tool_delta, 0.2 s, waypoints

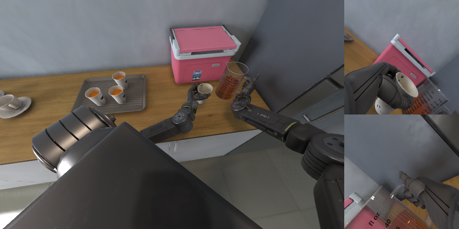R 372 410 483, -16 0 99, 99 -1 16, 0, tips 54 80 67, 19 40 58, 4 40 58, -10 39 56, -25 42 63. L 151 397 387, 88 5 47, 47 0 -88, 53, tips 13 -7 104, 18 -73 105, 3 -72 105, -11 -70 102, -23 -70 92. Camera 540, 0 84 54, 100 0 0

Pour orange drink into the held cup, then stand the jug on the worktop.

R500500499500500501500t500501499i500500498m500500497r500500498l500499500 L500500500500500500485t500490500i500506500m500503500r500501500l500499500
